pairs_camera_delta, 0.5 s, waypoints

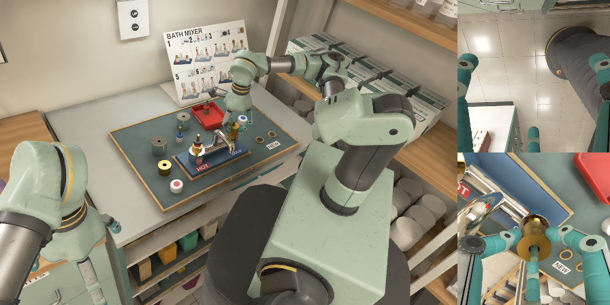R 16 -92 1096, -14 71 69, 66 -46 60, 36, tips 0 -25 146, 24 12 146, -24 12 146. L -251 194 541, -14 71 69, 42 -59 69, 142, tips 0 82 147, 71 -41 147, -71 -41 147. Base. Camera 818, 14 -71 -69

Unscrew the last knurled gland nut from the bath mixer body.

R: position x=+2 y=-1 z=+1 rotation rx=+10.4 ry=-53.0 rz=-51.6 grip=-15 thumb thumb_x=+0 thumb_y=+15 thumb_z=-6 index index_x=-19 index_y=-8 index_z=-8 middle middle_x=+22 middle_y=-7 middle_z=-10 | L: position x=+0 y=+0 z=+0 rotation rx=+0.0 ry=+0.0 rz=+0.1 | base forward=+0 left=+0 turn_left=+0.0
